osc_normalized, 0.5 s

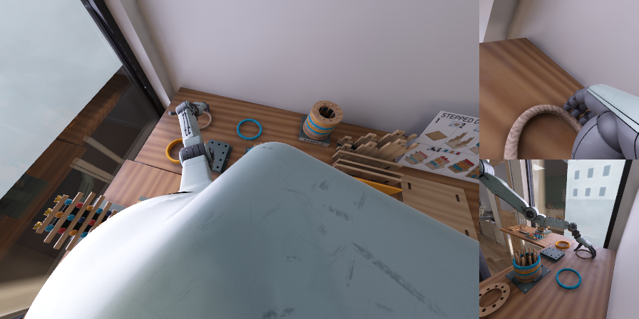R 648 -498 829, 2 -3 -100, 38 -93 4, 115, tips 20 -36 134, 27 139 141, 5 137 144, -16 132 142. Base. Head -57 64. Camera 63 -52 1672, 24 -37 -90, -84 -54 0

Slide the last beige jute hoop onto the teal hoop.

[0.000, 0.000, 0.000, 0.000, 0.000, 0.000, -1.00, 0.000, 0.015, 0.009, 0.000, -0.017, 0.010, 0.000, -0.013, 0.014, 0.000, -0.017, 0.009, 0.000, 0.000, 0.000, 0.000, 0.000]
